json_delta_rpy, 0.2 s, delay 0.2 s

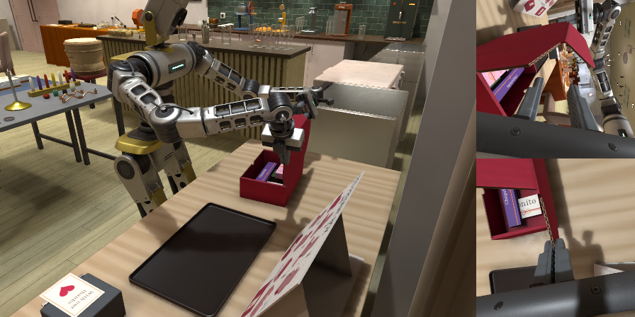R 571 -176 983, 1 42 -91, 100 -2 0, 2. L 531 168 1004, -12 -98 -15, -41 -9 91, 34. Base. Camera 784 -1081 1445, -33 83 -45, 93 38 0

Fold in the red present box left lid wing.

{"right": {"grip": 0.00}, "left": {"position": {"x": -2.1, "y": 12.5, "z": -3.3}, "rotation": {"roll": 8.7, "pitch": -10.0, "yaw": -7.1}}}
